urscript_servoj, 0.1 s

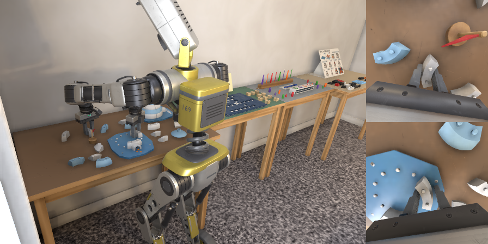R joints 77 10 -105 93 -104 74 66, 369 19 24, -1 0 -100, 37 -93 0, 38. L joints 78 24 -104 56 91 -68 -139, 557 196 14, 0 0 -100, -14 99 0, 25. Torso joints 398. Base. Camera -666 698 701, 64 -63 -44, -69 -73 5
servoj([1.3426, 0.1712, -1.8410, 1.6257, -1.8174, 1.2846, 1.1442]) # right
rq_move(168) # right
servoj([1.3583, 0.4213, -1.8079, 0.9805, 1.5880, -1.1943, -2.4242]) # left
rq_move(196) # left
set_torso([0.398])
set_base([0.000, 0.000, 0.0000])

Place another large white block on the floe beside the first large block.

servoj([1.3462, 0.1725, -1.8387, 1.6303, -1.8149, 1.2880, 1.1460]) # right
servoj([1.3864, 0.4443, -1.8011, 1.0332, 1.5849, -1.2197, -2.3802]) # left
rq_move(210) # left
set_base([0.000, 0.000, 0.0004])
